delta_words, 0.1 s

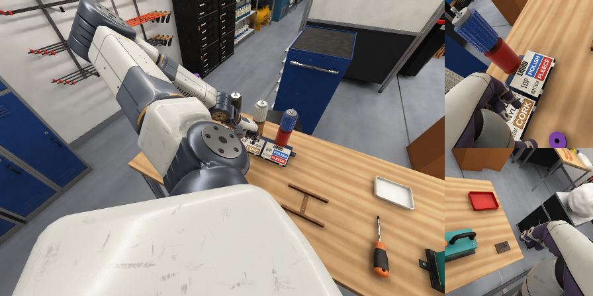R 576 194 -100, 0 100 0, 98 0 19, 96, tips 15 -12 123, 21 106 124, 4 106 125, -13 107 122, -28 104 102. L 97 534 480, 1 100 -4, -93 0 -37, 31, tips 15 -15 125, 15 -78 126, 6 -44 75, -10 -40 66, -22 -39 60. Base. Head 79 49. Camera 649, 0 76 65, 100 0 0

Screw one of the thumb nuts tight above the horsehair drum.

R left 1 up 1 tipaway 0 L left 15 down 39 near 9 tipaway 2 cw 2 tipleft 1t500500500i499500500m500500500r500500500l500500500 B500500500 E499500
